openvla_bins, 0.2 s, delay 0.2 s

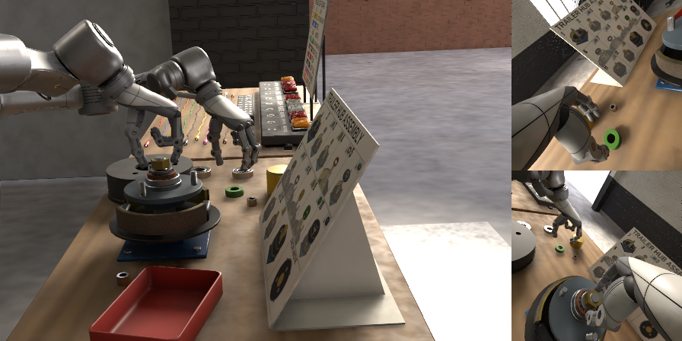R -176 -23 1154, 3 95 30, 92 -14 35, 24, tips 14 23 134, 16 80 136, 7 46 80, -11 43 71. L -52 -19 1421, 4 95 30, -87 -12 48, 54, tips 13 -15 134, 26 -86 136, 7 -86 135, -11 -43 71. Base. Camera 487, -4 -95 -30

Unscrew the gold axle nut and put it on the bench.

128 128 128 130 195 148 33 129 134 128 128 124 128 128 128 128 128 128 128 128 128 128 128 128 128 133 128 128 128 128 128 128 128 128 128 128 128 128 128 128 128
